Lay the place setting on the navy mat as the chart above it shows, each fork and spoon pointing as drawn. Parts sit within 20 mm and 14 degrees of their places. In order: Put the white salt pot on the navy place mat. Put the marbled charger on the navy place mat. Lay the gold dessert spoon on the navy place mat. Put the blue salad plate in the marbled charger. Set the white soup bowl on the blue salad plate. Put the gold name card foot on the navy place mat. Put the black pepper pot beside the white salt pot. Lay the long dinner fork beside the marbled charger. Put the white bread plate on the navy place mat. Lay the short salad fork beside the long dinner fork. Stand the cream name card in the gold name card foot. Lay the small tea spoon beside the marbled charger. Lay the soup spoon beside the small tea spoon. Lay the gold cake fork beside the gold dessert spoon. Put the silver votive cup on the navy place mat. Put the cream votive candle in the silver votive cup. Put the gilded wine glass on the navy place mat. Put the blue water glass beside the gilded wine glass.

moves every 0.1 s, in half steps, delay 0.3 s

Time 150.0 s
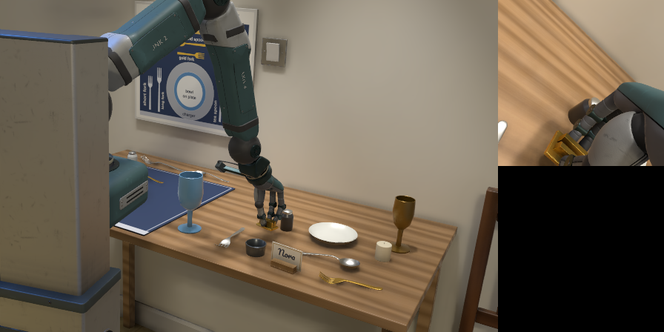C518 R519635570504600495569501573014t515529624i521558626m504559626e474499522

R574458441511532508500
R564470446509526505500
R548480458506516503500
R528490469
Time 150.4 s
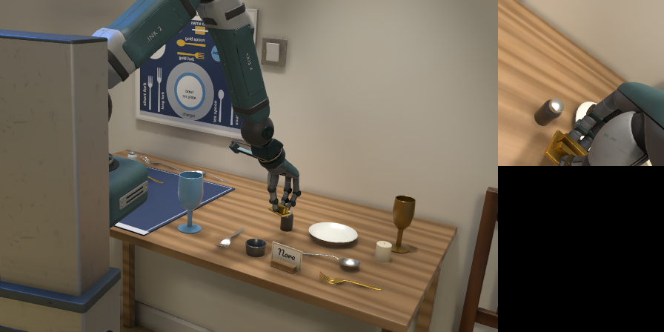C518 R527622564498600499580502560014t515529624i521558626m504559626e472492514

R515498478
hold
R508502485502500500500
R508500485
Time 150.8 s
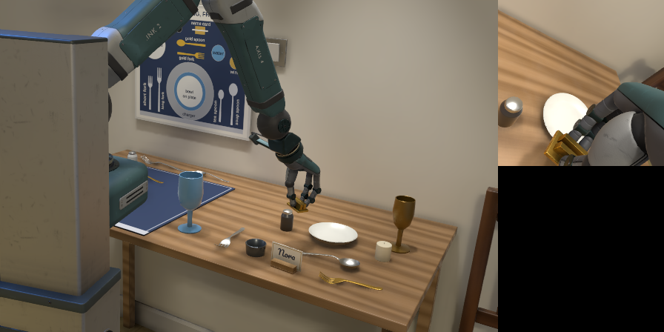C518 R536618558496600503587502549014t515529624i521558626m504559626e474490509

R508500485
hold
B501500506
B502500516
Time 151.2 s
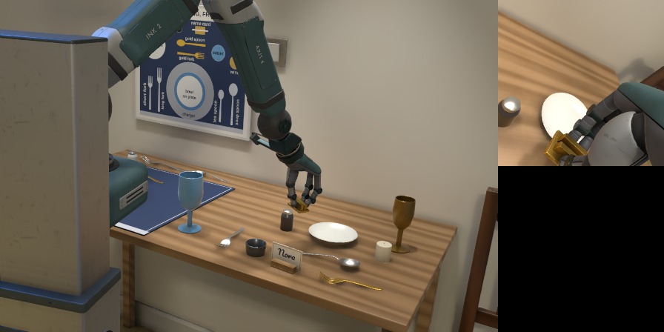C518 R536618558496600504588501548014t515529624i521558626m504559626e474490509

B504500530
R506500487 B506500542
B508500553
B509501561
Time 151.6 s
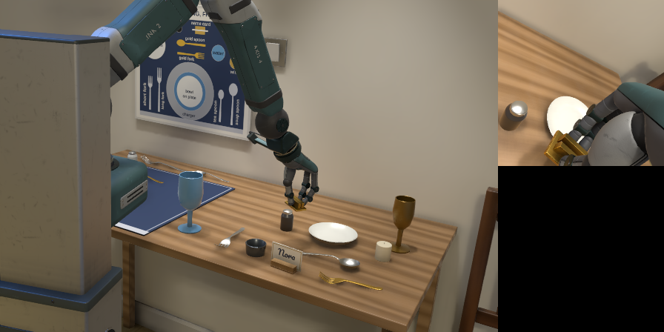C518 R534618562496600504586501551014t515529624i521558626m504559626e473490510

R508500487 B510501568
B510501573
B511501577
R510500487 B512501580
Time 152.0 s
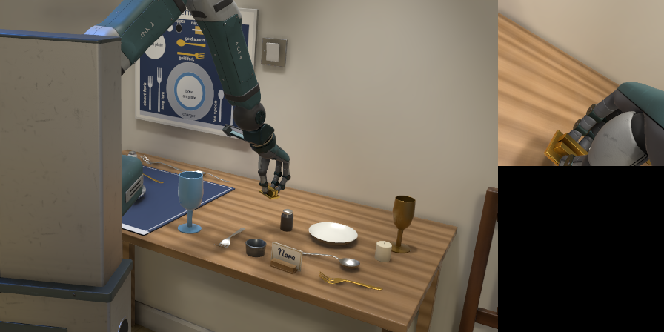C518 R517618583496600503577501564014t515529624i521558626m504559626e466490521

B512501581
B512500581
B511500578
B510499572
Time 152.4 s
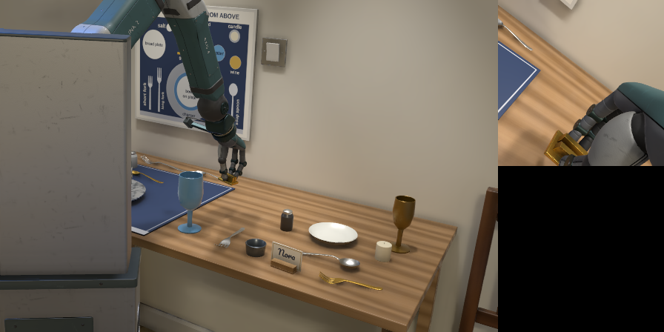C518 R484618608495600502559501581014t515529624i521558626m504559626e448490537

B510499563
B509499553
B507499543
R515500492 B505498531
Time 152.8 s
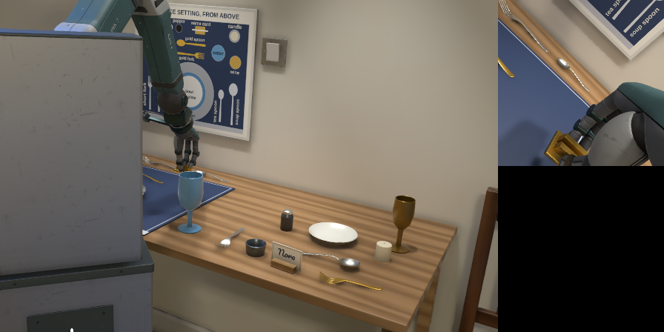C518 R456618621495600501543501590014t515529624i521558626m504559626e436490544

R517500492 B504498518
R517500494 B504498506
R517500494 B513498500
B527498499
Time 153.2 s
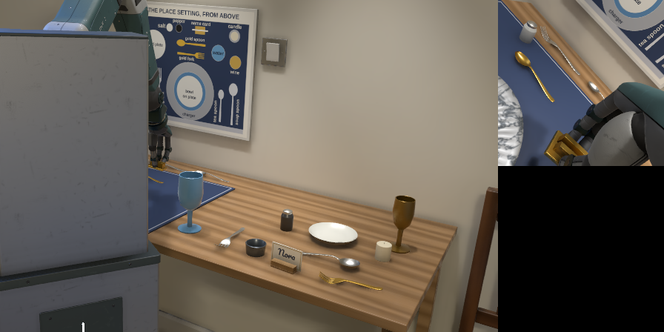C518 R439618626495600500532501595014t515529624i521558626m504559626e426490548

B542499508
B551500515
Rt500507499m501496498 B555501515
R517500492 B555501513
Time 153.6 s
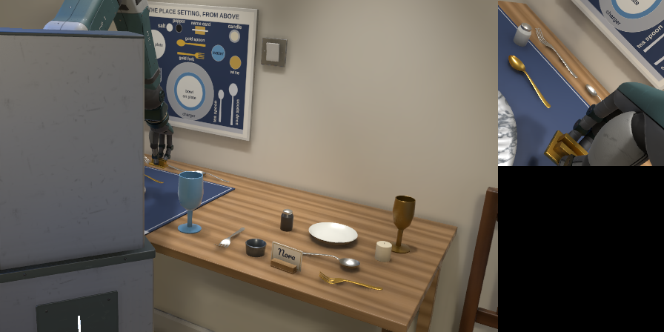C518 R439617633495600501535501594014t515529624i521558626m504559626e425490553

B550501510
B539501509
B525501509
B512501506
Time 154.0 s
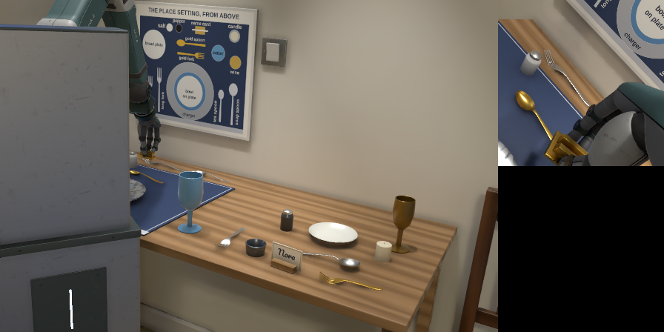C518 R427618655495600500533501594015t514528625i521558626m505558625e414490574

B511501494
B524501476
R514504498 B539500461
B549499453
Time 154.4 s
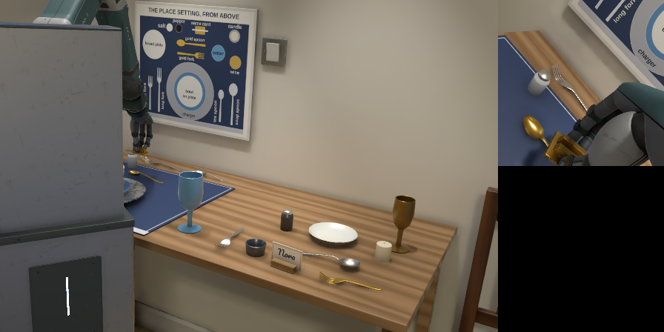C518 R421618663495600500532501595015t514528625i521558626m505558625e408490585

R494500497 B552499450
B549499453
B540500461
B526501474
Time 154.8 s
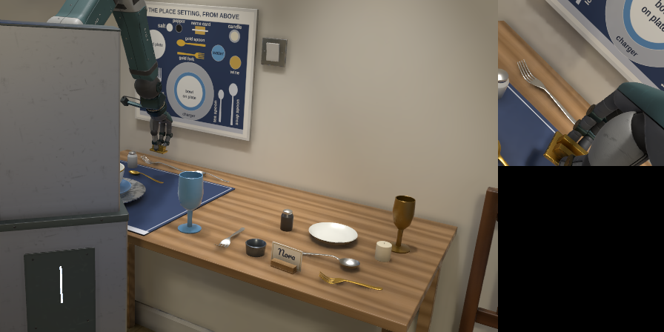C518 R437618675494600501543502590015t514528625i521558626m505558625e410490597

B510501488
R519510507
Rt502508498m500497499
hold
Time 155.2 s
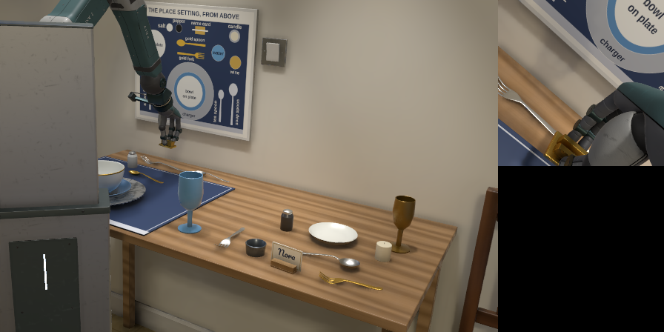C518 R443618685495600501552501586015t514528625i521558626m505558625e413492614

hold
hold
hold
hold
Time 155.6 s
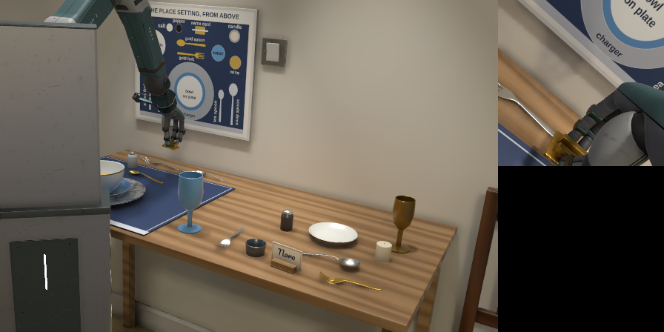C518 R443618684495600502552501585014t515529625i521558626m505558625e413492613

hold
hold
R497516496 B500500500
R491538489
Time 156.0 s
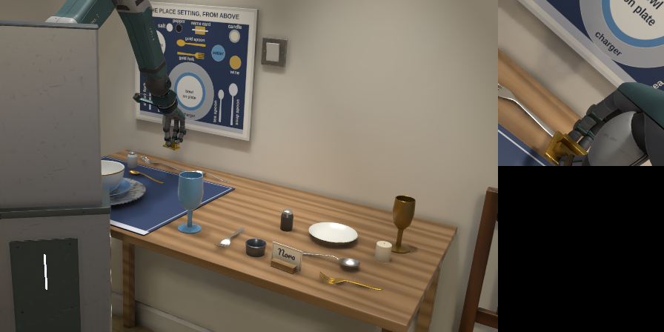C518 R444618684495600502552501585014t515529625i521558626m505558625e413492613

R490564485502502500500
R492580485
R493570491502500500500
R497552496
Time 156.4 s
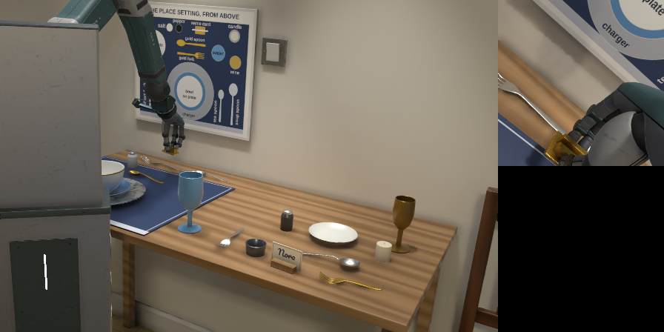C518 R443624683495600502552501585014t515529625i521558626m505558625e414494615

R500526498
hold
hold
hold
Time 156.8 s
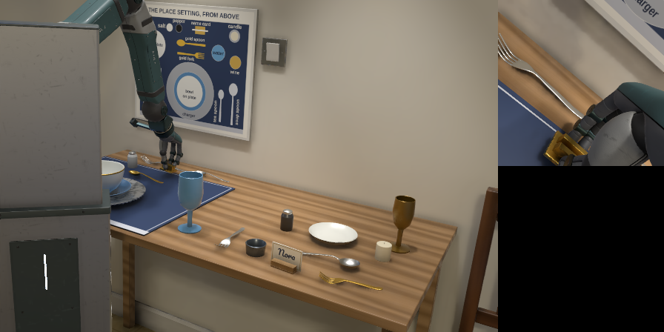C518 R442637681494600503553501585014t515529625i521558626m505558625e417503621

R500500500
hold
R496500501
R494498503
R494498503
R494498503
hold
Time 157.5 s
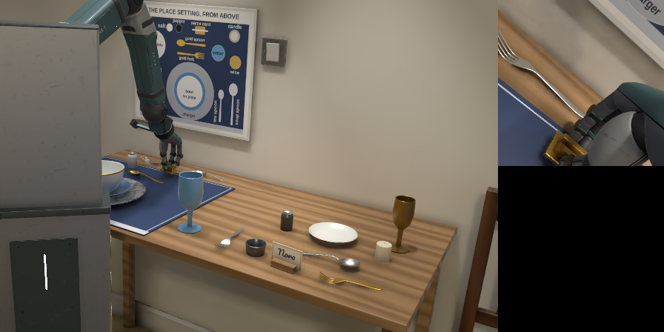C518 R442638681494600503553500585014t515529625i521558626m505558625e417504622

hold
R502502500
R504510497
R509518495500502500500
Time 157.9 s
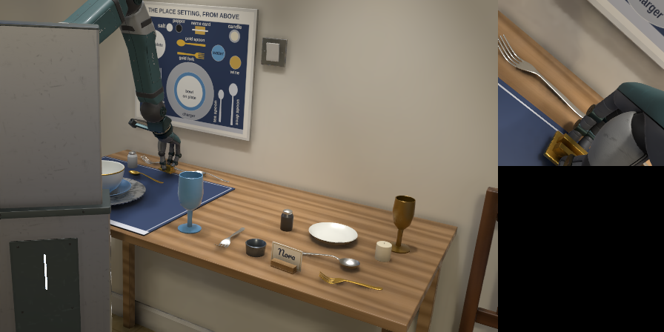C518 R441637682494600503552500585014t515529625i521558626m505558625e417504622

R506520497
R502518498
hold
hold
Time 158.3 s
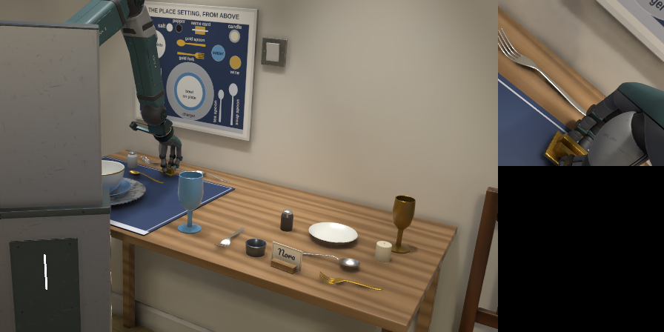C518 R442640681494600503553500585014t515529625i521558626m505558625e418506623

R500502500
hold
R500502500t500506499i500497499m500498499
Rt500502500i500499500m500499500
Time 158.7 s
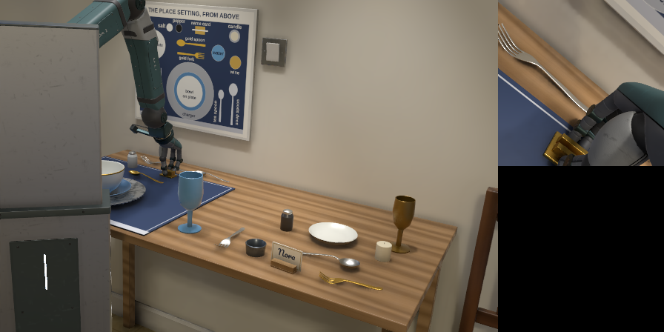C518 R442642681494600503553500585014t516529625i521557625m505558625e418507624

Rt500499500i500501500m500501500
Rt500497500i500503500m500504500
Rt500495499i500505499m500506500
Rt500485499i500518499m500520500
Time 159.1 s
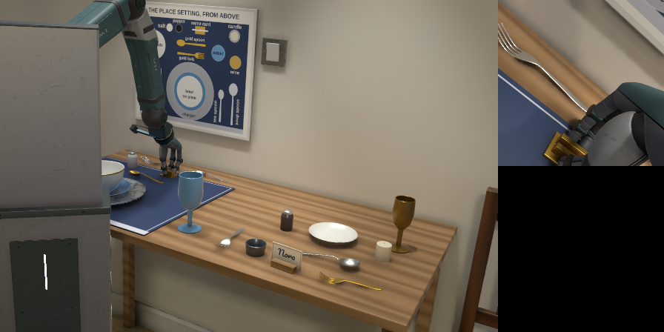C518 R442642681494600503553500585015t516528625i521558626m505558625e418508624

Rt500486499i500520500m500521500
Rt500491500i500516500m500519500
Rm500507500
Rm500501500
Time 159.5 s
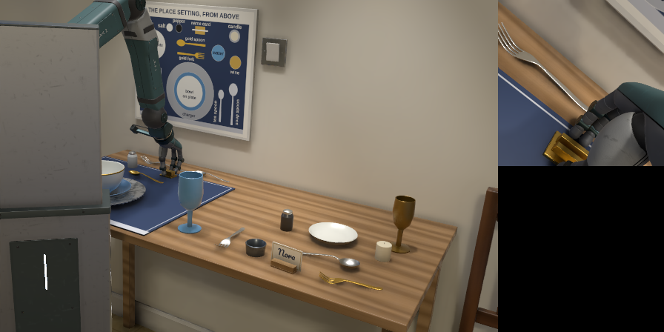C518 R442642681494600503553500585038t516518624i521570625m505571625e418508624

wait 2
Rm500499501
hold
R500498500
R500488500
R500472500
R502450498
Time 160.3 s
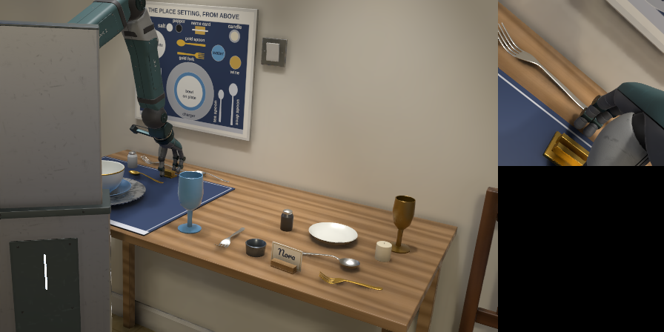C518 R442642681494600503553500585054t516512624i522581625m505581626e418508624

R507430493500502500500
R523414477500506500500
R546408460500512500500
R569426438500518500500
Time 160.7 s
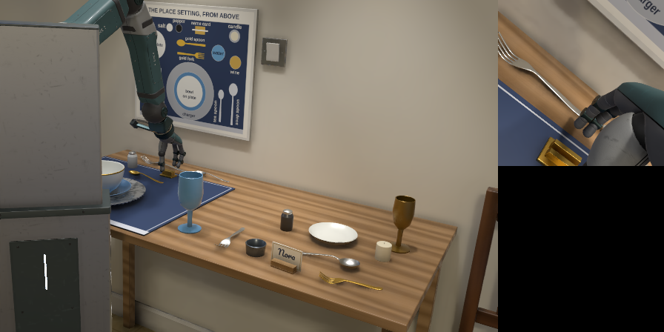C518 R442636681494600503553500585054t516512624i522581625m505581626e417503621

R585456422498522500500
R594480413498524498500
R597494410498524498500
R597500406498526498500
